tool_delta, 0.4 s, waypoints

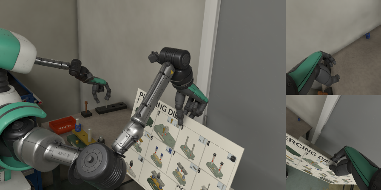R 139 504 931, -14 98 -12, 79 18 59, 0, tips 16 39 124, 25 50 126, 7 52 124, -10 43 56, -22 42 51. L -172 767 1613, 14 99 0, -79 11 -61, 35, tips 15 -22 124, 24 -72 125, 6 -72 126, -10 -40 66, -22 -39 60. Base. Camera 907, 2 42 91, 100 -4 0

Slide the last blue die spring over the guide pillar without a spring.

R500499498t509536480i492479489m497486491r500499500l501499501 L624422543515516495501t500500500i500500500m500500500r500500500l500500500 B500500500
